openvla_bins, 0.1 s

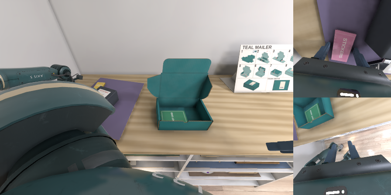R 368 140 312, -25 43 87, 96 22 17, 36. L -389 41 642, -2 75 67, 89 32 -33, 73. Base. Head 47 41. Camera 478, 0 -75 -66

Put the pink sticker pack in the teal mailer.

128 128 128 128 128 128 83 128 128 128 128 128 128 161 128 128 128 128 128
